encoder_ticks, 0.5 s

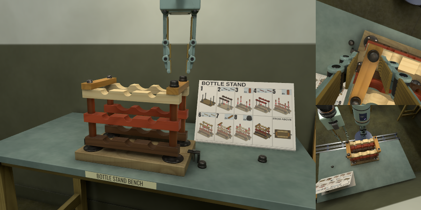R joints 24 31 110 0 39 144, 680 -282 362, 1 0 -100, -21 98 0, 47. Torso joints 238. Base. Camera -90 -447 412, 93 28 -23, 29 -96 0
2316,2406,3295,2051,2488,3689,47,238,0,0,2048

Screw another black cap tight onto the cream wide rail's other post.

2352,2438,3207,2050,2547,3417,47,238,0,0,2048
